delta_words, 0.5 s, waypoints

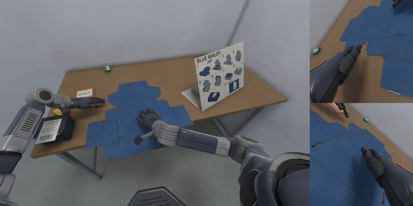R -35 560 324, -12 98 14, -39 -18 90, 26, tips 56 104 74, 27 144 96, 5 147 109, -18 145 97, -39 120 88. L -360 541 405, 4 100 -4, -58 -1 -81, 30, tips 56 -104 75, 27 -144 97, 4 -154 102, -18 -145 97, -39 -121 88. Base. Head -8 48. Camera 1359, 0 74 67, 100 0 0

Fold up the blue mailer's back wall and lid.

R left 55 down 35 near 21 tipaway 15 ccw 9 tipleft 5 open 1t500500500i500501500m500506493r500500500l499503496 L left 26 down 32 away 49 tipaway 9 cw 13 tipright 4 close 1t500500500i500500500m500500500r500500501l499498497 B500500500 E501500
